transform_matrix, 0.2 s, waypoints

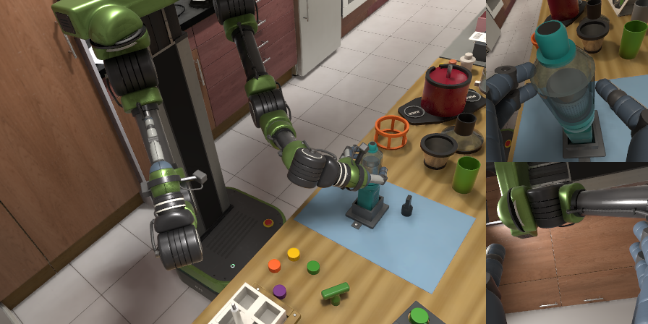R 337 -390 1186, -81 58 -2, -3 -8 -100, 126, tips 0 -75 146, 12 74 147, -12 74 147. L 663 4 971, 2 91 -41, 96 -14 -26, 60, tips 0 39 146, 12 -39 147, -12 -38 147. Base. Camera 976 -772 1745, -53 53 -66, 79 60 -15
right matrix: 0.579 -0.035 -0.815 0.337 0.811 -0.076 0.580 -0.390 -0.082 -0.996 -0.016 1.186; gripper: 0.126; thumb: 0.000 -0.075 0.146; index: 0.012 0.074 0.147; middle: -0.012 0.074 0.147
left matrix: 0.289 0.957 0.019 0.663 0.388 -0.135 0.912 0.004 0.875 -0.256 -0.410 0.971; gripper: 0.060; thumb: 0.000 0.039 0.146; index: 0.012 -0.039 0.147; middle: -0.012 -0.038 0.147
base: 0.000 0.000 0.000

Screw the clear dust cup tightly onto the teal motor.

right matrix: 0.579 -0.035 -0.815 0.337 0.811 -0.077 0.580 -0.390 -0.083 -0.996 -0.016 1.186
left matrix: 0.325 0.940 0.103 0.662 0.359 -0.223 0.907 0.004 0.875 -0.258 -0.409 0.970; gripper: 0.039; thumb: 0.000 0.032 0.146; index: 0.012 -0.034 0.147; middle: -0.012 -0.026 0.147
